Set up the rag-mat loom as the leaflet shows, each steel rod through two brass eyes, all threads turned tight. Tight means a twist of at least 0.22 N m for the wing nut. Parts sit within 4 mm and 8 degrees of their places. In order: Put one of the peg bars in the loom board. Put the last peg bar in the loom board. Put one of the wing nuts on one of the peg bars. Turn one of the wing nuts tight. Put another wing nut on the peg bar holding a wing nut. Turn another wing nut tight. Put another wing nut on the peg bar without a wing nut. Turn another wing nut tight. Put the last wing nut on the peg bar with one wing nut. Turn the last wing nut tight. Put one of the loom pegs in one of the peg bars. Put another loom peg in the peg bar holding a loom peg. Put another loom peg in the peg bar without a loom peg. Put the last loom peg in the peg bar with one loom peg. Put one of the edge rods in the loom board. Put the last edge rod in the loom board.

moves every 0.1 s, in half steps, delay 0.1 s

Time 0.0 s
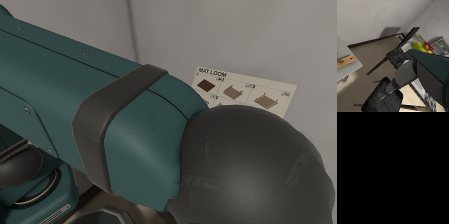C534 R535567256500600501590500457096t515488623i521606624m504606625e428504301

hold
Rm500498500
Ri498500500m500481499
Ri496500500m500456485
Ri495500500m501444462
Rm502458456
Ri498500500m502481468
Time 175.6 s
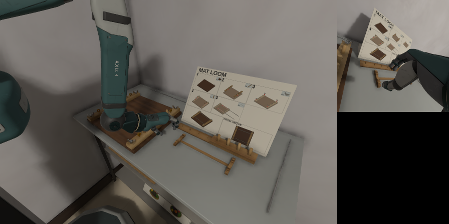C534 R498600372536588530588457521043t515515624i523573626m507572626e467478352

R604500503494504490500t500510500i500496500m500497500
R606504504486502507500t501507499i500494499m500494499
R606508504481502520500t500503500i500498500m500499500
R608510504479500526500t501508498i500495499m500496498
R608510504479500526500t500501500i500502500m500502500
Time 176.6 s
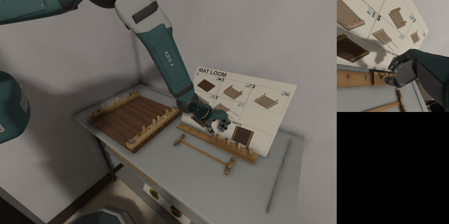C534 R549606374515599506594484530025t515527624i523567625m507567625e471483344

R509502498
R500500498500500500500
hold
hold
R500514502
R501528504
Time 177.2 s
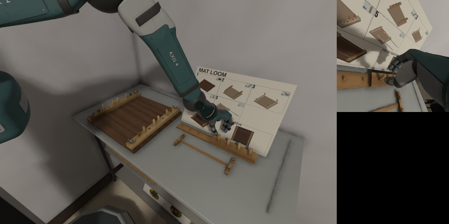C534 R551606374513599504594486531025t515527624i523567625m507567625e472485344

R499534504500498500500
R500532502
R500520500
hold
hold
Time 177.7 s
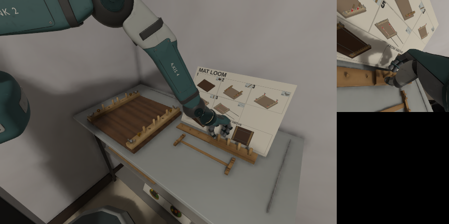C534 R551613374513599504594486531025t515527624i523567625m507567625e473491344

R498500500500500500500t500503500i500496500m500496500
hold
Ri500496500m500496500
Rt500503500i500496500m500496500
Ri500496500m500496500
Rt500503500i500496500m500495500
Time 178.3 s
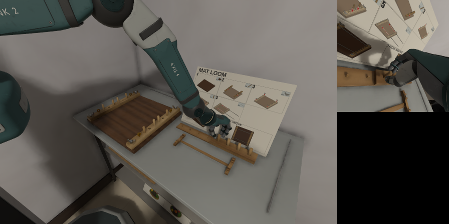C534 R551613374513599504594486531016t516531624i524562625m507562625e473491344

Rt500503500i500495500m500495500
Ri500495500m500495500
Rt499503500i500495500m500495500
Rt499503500i500495500m500495500
Rt500498500i500495500m499500500
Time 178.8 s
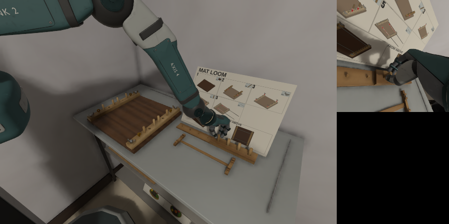C534 R551613374513599504594486531007t515534624i524556625m507555625e473491344

Rt500502499i500499499m500499499
Rt501507498i499498498m500497498
Rt501510497m500496498
Rt501508498
Ri499497499
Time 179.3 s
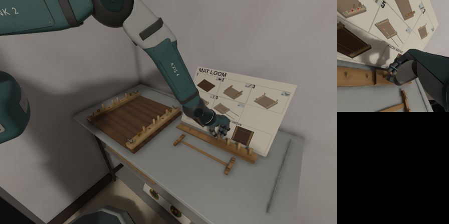C534 R551613374513599504594486531004t515535624i524554625m507554625e473491344

hold
hold
R500478500
R496456501500500498500
R476444515502496492500
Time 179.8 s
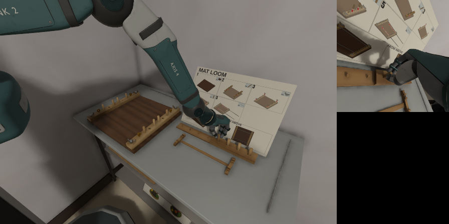C534 R551612374513599504594486531004t516535624i523554625m507554625e473490344

R451446531506492485500
R431454547508488477500
R416462555512486470500t500508498i499496499m499495498
R409466560515484467500t500509498
R408466562517484467500t501510497i499495498
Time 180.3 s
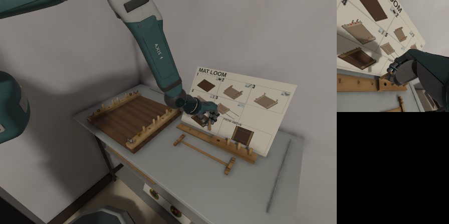C534 R538599383528595511588470537004t516535624i523554625m506554625e467477349

R408470562516482469500m500494498
R408474562516482469500i499494498
R406480563515480475500t500510497
R405486565513480483500
R407492567508478492500
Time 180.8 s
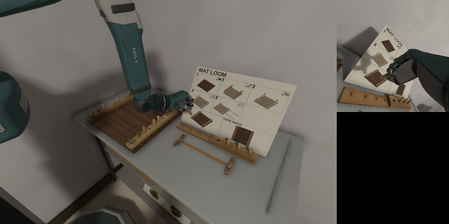C534 R516591398549582530569443543003t516536624i524554625m506553625e462476360

R407496567503478497500
R409498568500478498500
R407500567500478500500
R407500567500476502500
R407500565499476504500
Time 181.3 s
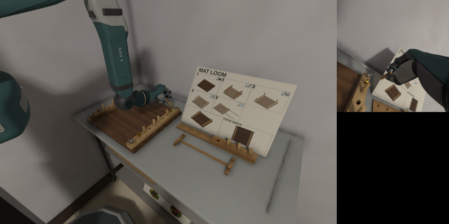C534 R492589415546579541558439554003t516535624i524554625m506553625e452477373

R409502566500476502500
R409504566500476502500
R409508566495476505500
R409510566487476511500
R409516568478476515500
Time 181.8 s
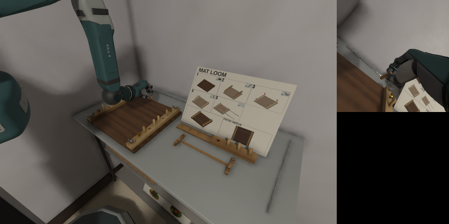C534 R469590431535581548547441566003t516535624i524554625m506553625e440476384

R411518568473476516500
R413522569471478516500
R413522569469478515500
R411524566467478515500
R414522563470480513500
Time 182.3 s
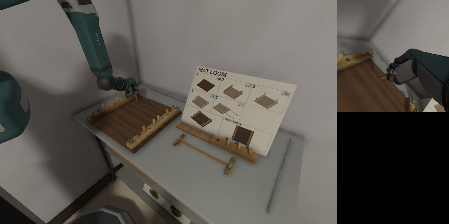C534 R446596448515593532537464586003t516535624i524554625m506553625e424470390

R431516553475484510500
R451512537480490507500
R472506520488494505500
hold
R496498501
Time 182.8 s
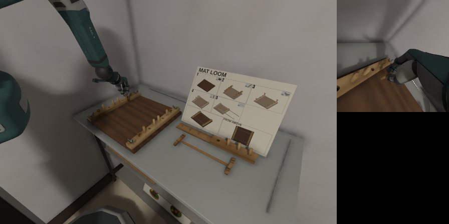C534 R431601459504599514528486595003t515535624i524554625m506553625e415470393

hold
hold
hold
R484502515500496500500
R468506529500492500500
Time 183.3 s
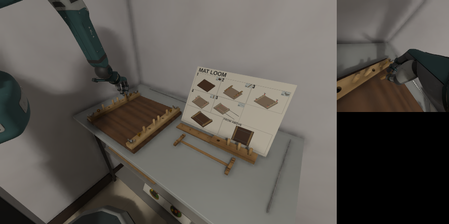C534 R430600459504599514528486595003t515535624i524554625m506553625e415470393

R463510534500492500500
R467514527500492500500
R480510516i499496499m499494497
hold
hold
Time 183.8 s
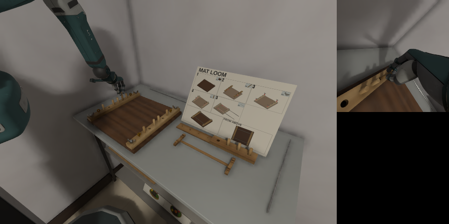C534 R423603465503599514522486597003t516536624i524554626m506553625e411473396

Rt500510497i499493498
hold
R500504498
R500508498t500508497i498494497
R500510500t500507498i498496498m501497499
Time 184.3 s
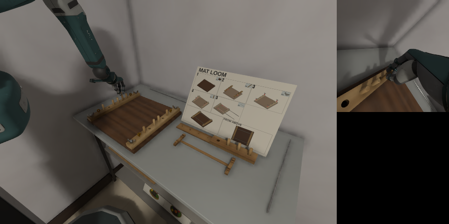C534 R423603465503599514522486596001t515536624i525554626m505552625e410474396

R498510500
R500500500t500508497i498494498m500496498
Rt500509498
hold
hold
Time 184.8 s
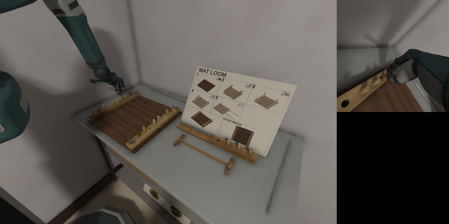C534 R423604465503599514522486596001t515536624i524555626m506551625e411474396

hold
hold
R514490487500504500500
R529480474500506500500
R539480467500508500500t501510496i498492497
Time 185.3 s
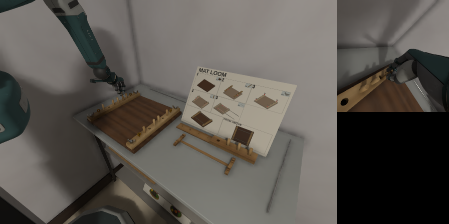C534 R424602464503599514524486596001t515537624i524555626m506551625e411474396

R539490468500510500500
R526498480
hold
R502498499498500500500
hold
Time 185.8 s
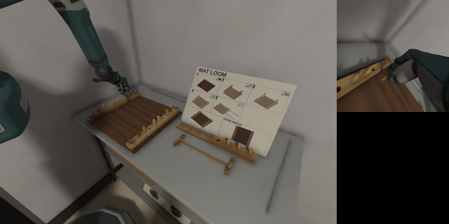C534 R431601459504599514528486595001t515537624i524555626m506551625e415470393

hold
R481502520500496500500
R460506535500490500500
R453510538500490500500
R464514528500492500500
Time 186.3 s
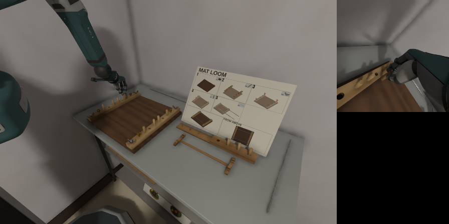C534 R426601463504599513524486596001t515537624i524555626m506551625e413471394

R480508516
hold
R498500501502500500500t501510497i498491497m500497499
hold
hold
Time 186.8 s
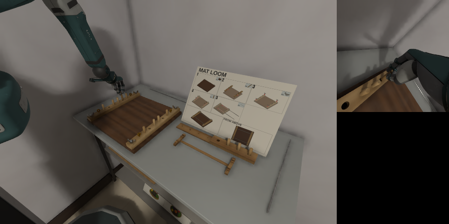C534 R422603466503599514522486597001t515537624i524554626m506551625e410474396

Rt501507498i498493497m500499499
R499504498
R499508498
R499512498
R500510500
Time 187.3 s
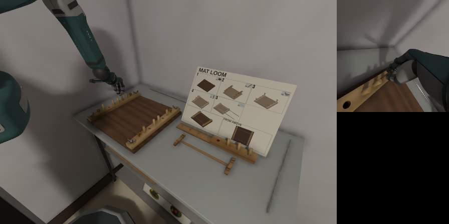C534 R422604466503599514522486597002t515536624i524554626m506552625e410474396

R500510500
R502510499
R500512498
R500512498
R500510500
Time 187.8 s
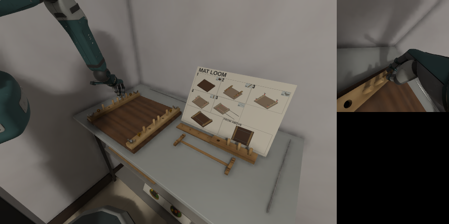C534 R422607466503599514522486597002t515536624i524554626m506552625e410477397

R502510500
hold
hold
hold
R500500498t501505499i498495498m500499500
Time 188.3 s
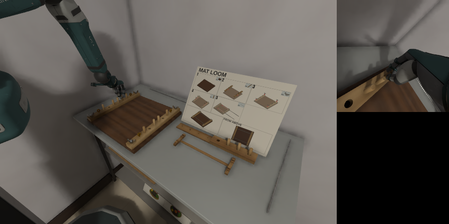C534 R422609466503599514522486597002t515536624i524554626m506552625e410479398

Rt500502500i499498500
Rt500499500i500501500m500501500
Rt500497500i500503500m500504500
Rt500496499i500503499
Rt500497500m500503500
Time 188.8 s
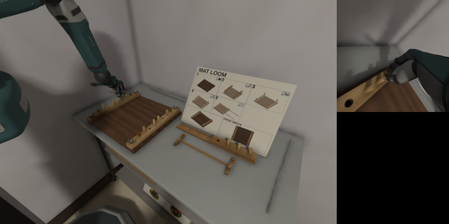C534 R422609466503599514522486597006t515534624i524557626m506554625e410479398

Rt500501500i500502500m500502500
Ri500501500
Rt500501500i500503500m500504500
Ri500502500
hold
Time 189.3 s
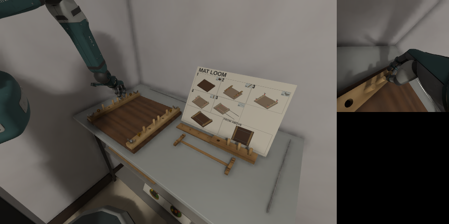C534 R422609466503599514522486597010t515534624i524560625m506558625e410479398

Rm501502500
hold
R500496500
R503478497
R513460491500502500500t500493500i500506500m500506500
R543462469507510498500i500507500
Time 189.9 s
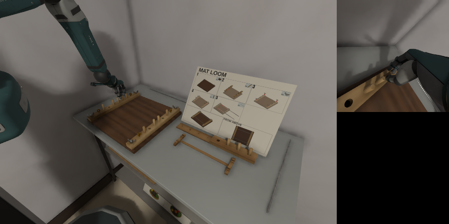C534 R422607465503599514522486597012t515533624i524561625m507561625e410477397

R571478446516516496500m500505500
R587490431524520494500
R590494428529522491500
R592496428530522487500
R592496428531522485500
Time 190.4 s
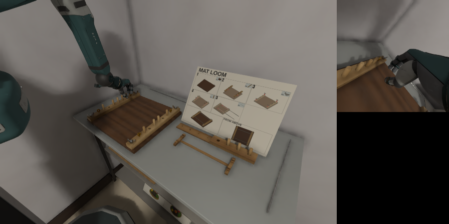C534 R439601453510596528534470589025t514527624i524567625m507567625e420473393

R592496428531524485500
R593498426531524485500
R594498429525524484500
R594500431518524486500
R594500431510524492500
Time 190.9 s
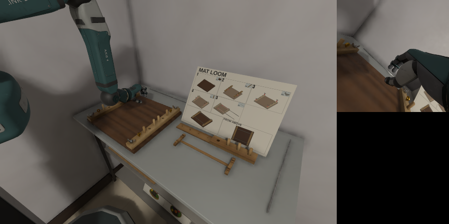C534 R462599436529583547545445570026t514527624i524567625m507567625e437482388

R594502431505524497500
R594500431503524497500
R594500431503524497500
R593500433500524498500
R593500433500522498500
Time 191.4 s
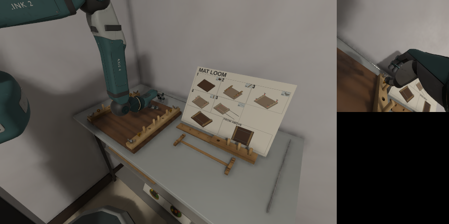C534 R486599419543579544556439556026t514527624i524567625m507567625e451486378

R593500433500522498500
R591502432500522500500
R593502433500522500500
R594504431498522501500
R594506431495520505500
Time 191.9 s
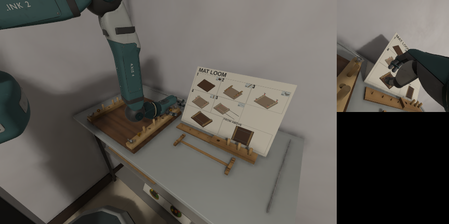C534 R510599403551579535565438544026t514527624i524567625m507567625e462487365

R593506433493520513500
R593508435488520522500
R595510435487518528500
R595512433486518532500
R595512433485516533500
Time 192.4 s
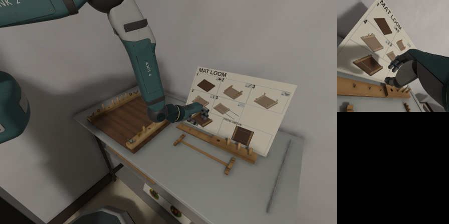C534 R534602386544588520580452536026t514527624i524568625m507567625e469485352

R595512433485516535500
R590512436487514534500
R573510448491512529500
R553508462495508521500
R528504478497504512500
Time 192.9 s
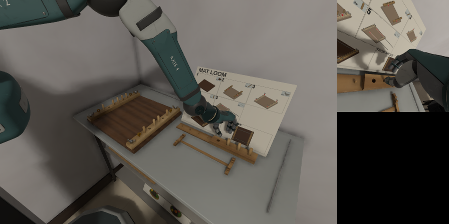C534 R556606370518598506594481528026t514527624i524568625m507567625e473487342

hold
hold
R499500498500500500500
hold
R500502500
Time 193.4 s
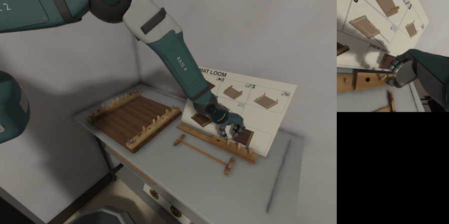C534 R560607367513599504596486526026t514527624i524568625m507567625e474489340

R500514500
R500526500
R500534500
R500530500
R500518500
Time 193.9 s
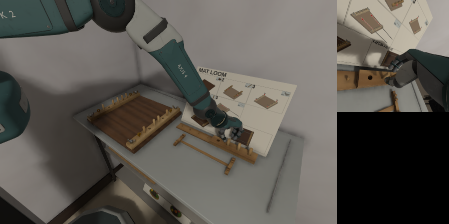C534 R560612367513599504596487526026t514527624i524568625m507567625e474493340

hold
R500500500
Rt501504501i500495500m500496501
hold
Rt501505500i500494500m500495500
Rt500506500i500494500m500494500
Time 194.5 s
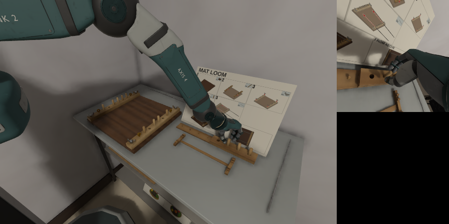C534 R560614367513599504596486526020t515529625i524564626m507564626e474495340

Rt500505500i500494500m500494500
Rt500505500i499494500m500494500
Rt500505500i499494500m500494500
Rt500505500i500494500m500494500
Rt500503499i500498499m500498499
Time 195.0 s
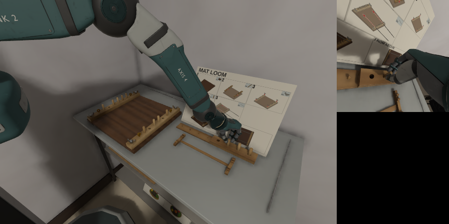C534 R560613367513599504596486526006t515535625i524556626m507556626e474495340

Rt501508497i499497498m499497497
Rt501512495i498496497m499496496
Rt501513495m499495497
Rt501512496i499494498m500494498
hold
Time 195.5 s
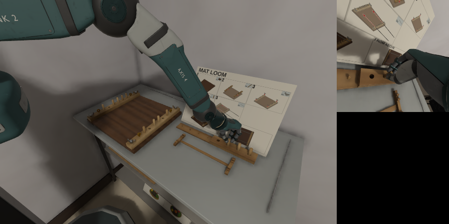C534 R560613367513599504596486526003t515537624i524555625m506555625e474495340

hold
hold
R500478500
R496456501500500498500
R472444512502496492500
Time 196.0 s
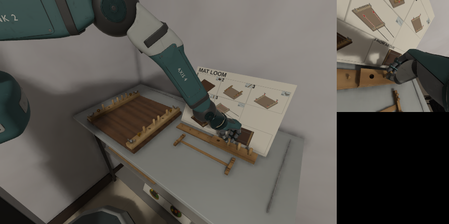C534 R560612367513599504596486526002t515537624i524555625m507555626e474494340

R444448525504492484500
R420456538508490475500
R404464544510488468500
R398470547513486466500
R397470548513486466500
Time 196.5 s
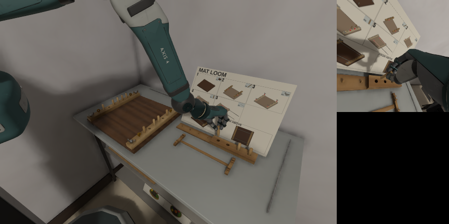C534 R545599374530595510590469531002t515537624i524555625m507555626e470478344

R399472549515484467500
R397474550514484468500
R397478550512482476500
R397482550510482484500
R398488553506480493500
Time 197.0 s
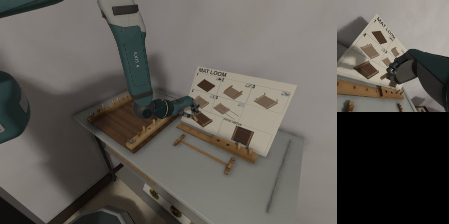C534 R518590387552581527571441538002t515538624i524555625m507555625e464477357

R398494553500480498500
R398498553500478502500
R398502553500478502500
R398502555500476500500
R398502553500476500500
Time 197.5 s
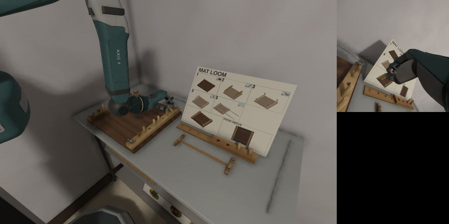C534 R494589399548580536564440548002t515538624i524555625m507555625e457476366

R398502553500476502500
R398502553499474504500
R398502553499474504500
R398504553500474502500
R398510553492472506500
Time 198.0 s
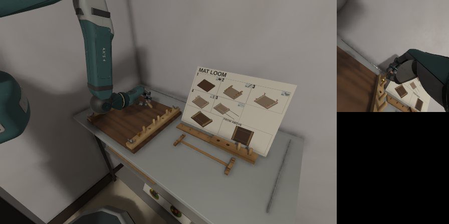C534 R468589412538581545552441562002t515538624i524555625m507555625e445476379

R400514553485472511500
R402516554480472514500
R402518554476472515500
R402522554471472516500
R400522555470474513500
